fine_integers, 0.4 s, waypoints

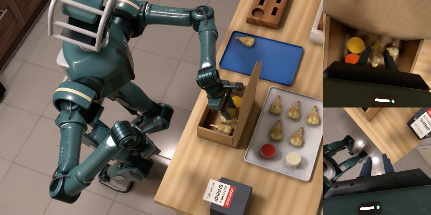R 376 -298 208, 19 32 -93, 86 -51 -1, 30. L 550 -13 66, 38 0 -92, -2 -100 -1, 39. Base. Camera 781 -859 1563, -27 45 -85, 93 36 -11
37565,-29760,20839,-25324,-14345,-4831,3039,54978,-1322,6592,-30733,407,-6082,3946,0,0,0

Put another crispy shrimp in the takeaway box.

37492,-29799,20768,-25321,-14339,-4834,3039,55143,-1281,3251,-30719,400,-6217,4459,-40,-32,0
